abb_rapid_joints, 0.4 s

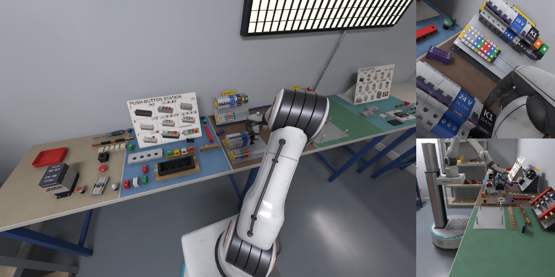R joints 43 30 99 41 35 -89, 605 -369 912, 1 -1 -100, 100 -6 1, 56, tips 22 13 177, 21 117 178, 9 64 89, -15 61 80, -31 59 73. Torso joints 518. Base. Head -19 45. Camera 19 128 1588, 67 -23 -71, -32 -95 0
MoveAbsJ [43.0,29.7,98.7,41.3,34.9,-88.6], vmax, fine, tool0;
g_MoveTo 55.9;
Set_thumb [22.0,13.1,176.7];
Set_index [21.1,116.7,177.8];
Set_middle [8.9,63.9,89.0];
Set_ring [-14.7,60.9,80.0];
Set_little [-31.2,59.0,72.5];
Set_torso [518.3];
Set_base [0.0,0.0,0.0];
Set_head [-18.9,44.9];

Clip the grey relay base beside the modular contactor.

MoveAbsJ [43.1,27.0,97.3,35.0,38.7,-83.5], vmax, fine, tool0;
g_MoveTo 61.2;
Set_thumb [21.0,10.2,176.6];
Set_index [21.1,122.1,177.8];
Set_middle [8.9,62.3,103.7];
Set_ring [-14.4,57.2,91.2];
Set_little [-30.8,57.1,78.6];
Set_base [0.0,-0.1,0.0];
Set_head [-18.7,44.9];
